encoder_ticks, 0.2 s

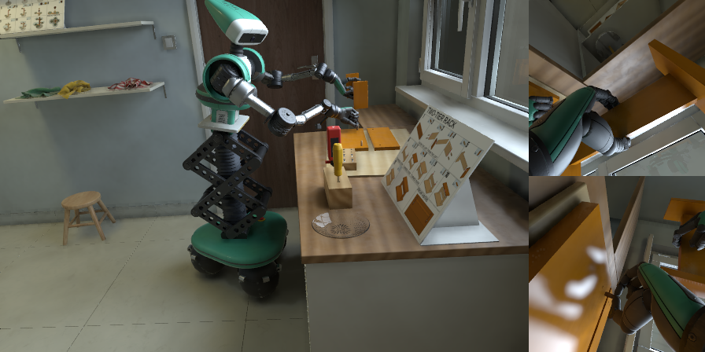R joints 59 7 -70 79 1 -42 -16, 626 128 784, 83 -15 -54, 18 98 0, 0, tips 17 36 106, 19 54 108, 6 45 63, -11 43 56, -22 42 51. L joints 48 63 -37 114 30 -65 -128, 634 338 944, 99 15 1, -1 -2 100, 54, tips 15 -12 124, 24 -81 125, 7 -81 126, -10 -43 56, -22 -42 51. Torso joints 188. Base. Camera 501 -1820 1291, -18 92 -36, 98 16 -9
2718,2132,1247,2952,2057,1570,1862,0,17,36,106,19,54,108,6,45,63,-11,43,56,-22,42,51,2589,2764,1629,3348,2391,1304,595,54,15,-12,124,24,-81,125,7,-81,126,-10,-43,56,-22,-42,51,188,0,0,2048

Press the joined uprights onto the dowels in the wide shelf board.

2717,2132,1247,2952,2056,1571,1863,0,19,40,104,20,49,105,6,45,63,-10,43,56,-21,41,52,2590,2764,1629,3349,2392,1302,594,39,16,-41,118,23,-63,122,6,-64,121,-11,-42,56,-22,-42,51,188,0,0,2048
